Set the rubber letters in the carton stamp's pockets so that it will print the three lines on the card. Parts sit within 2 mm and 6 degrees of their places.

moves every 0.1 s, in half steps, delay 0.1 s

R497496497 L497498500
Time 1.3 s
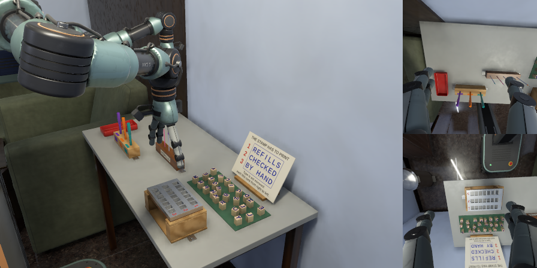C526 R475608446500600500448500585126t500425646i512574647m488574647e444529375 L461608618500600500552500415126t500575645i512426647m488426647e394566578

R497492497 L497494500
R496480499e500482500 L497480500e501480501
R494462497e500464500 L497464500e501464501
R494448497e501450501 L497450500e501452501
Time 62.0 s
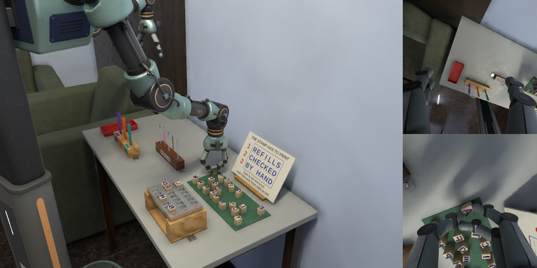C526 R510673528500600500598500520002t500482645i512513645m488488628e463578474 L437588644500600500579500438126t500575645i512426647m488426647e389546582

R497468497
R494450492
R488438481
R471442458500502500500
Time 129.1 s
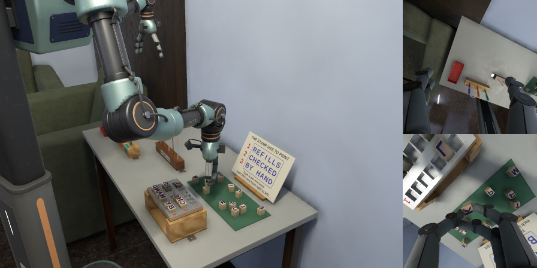C526 R501652482500600500530500595001t500482646i512513646m488488628e457574419 L437588643500600500579500438126t500575645i512426647m488426647e389546582

R417456460499594501500
R414476461500594503500
R420490463500592503500
R427498467499586501500
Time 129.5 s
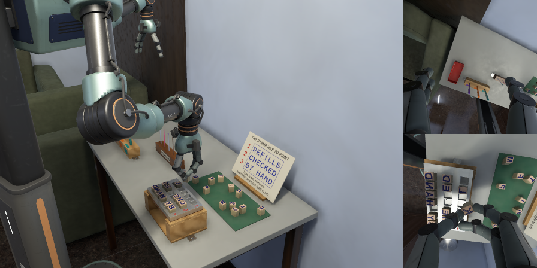C526 R484645474498600500584501554001t500482646i512513646m488488628e448567406 L437588643500600500579500438126t500575645i512426647m488426647e389546582

R441506473499576501500
R461512481500558500500
R480514490501532501500
R491514495
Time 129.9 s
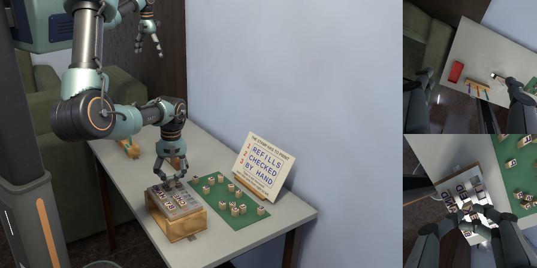C526 R474647469498600501599502513001t500482646i512513646m488488628e440565402 L437588643500600500579500438126t500575645i512426647m488426647e389546582

R499508499
R500502500500500500500
hold
hold
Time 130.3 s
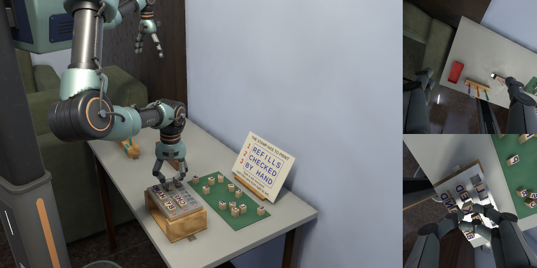C526 R474649469497600501599502512001t500482646i512513646m488488628e439565403 L437588643500600500579500438126t500575645i512426647m488426647e389546582

hold
R497502497497502500500
R498508496497504500500
R499514499
R499518499
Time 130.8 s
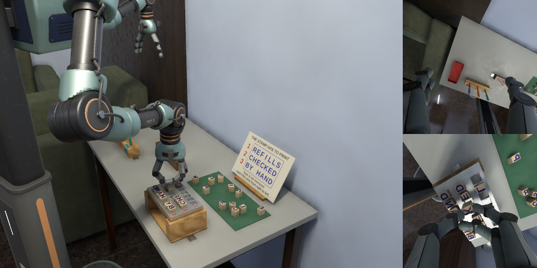C526 R474650469497600499599503510001t500482646i512513646m488488628e438566404 L437588643500600500579500438126t500575645i512426647m488426647e389546582

R499518499
R499518499
R499514499
R499510499
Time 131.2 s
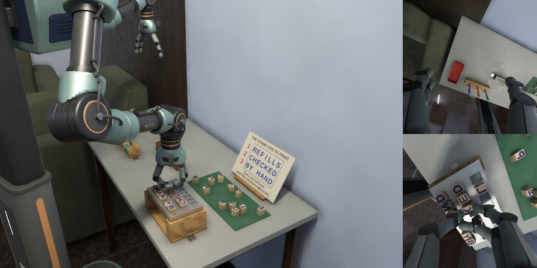C526 R474655469497600500599503510001t500482646i512513646m488488628e437568406 L437588643500600500579500438126t500575645i512426647m488426647e389546582

R499506499
hold
hold
Rt500498500
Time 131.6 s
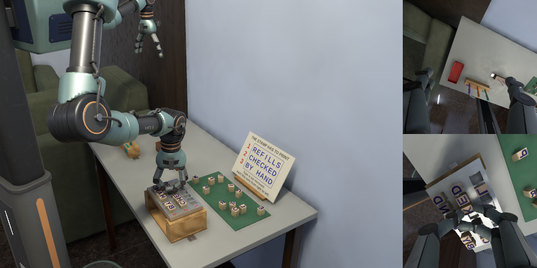C526 R474656469497600500599503510001t500482646i512513646m488488628e436568406 L437588643500600500579500438126t500575645i512426647m488426647e389546582

Rt500497500i500503500
Rt500497500
hold
Ri500503499
